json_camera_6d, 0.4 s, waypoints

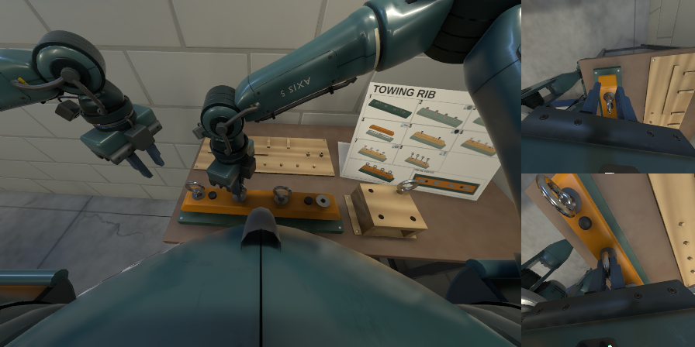R -56 36 430, 0 62 79, 40 -72 56, 9. L -245 -16 393, 0 62 79, 39 -73 57, 27. Base. Head 0 52. Camera 1337, 0 -62 -79
{"right": {"position": [-0.056, 0.036, 0.430], "rotation": [-0.916, -0.316, 0.246, 0.400, -0.722, 0.565], "gripper": 0.009}, "left": {"position": [-0.245, -0.016, 0.393], "rotation": [-0.922, -0.302, 0.240, 0.386, -0.727, 0.568], "gripper": 0.027}, "base": [0.000, 0.000, 0.000], "head": [0.001, 0.907]}

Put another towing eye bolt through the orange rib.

{"right": {"position": [-0.057, 0.036, 0.430], "rotation": [-0.908, -0.328, 0.261, 0.419, -0.711, 0.564], "gripper": 0.024}, "left": {"position": [-0.245, -0.016, 0.393], "rotation": [-0.923, -0.302, 0.240, 0.386, -0.727, 0.568], "gripper": 0.027}, "base": [0.000, 0.000, 0.000], "head": [0.003, 0.907]}
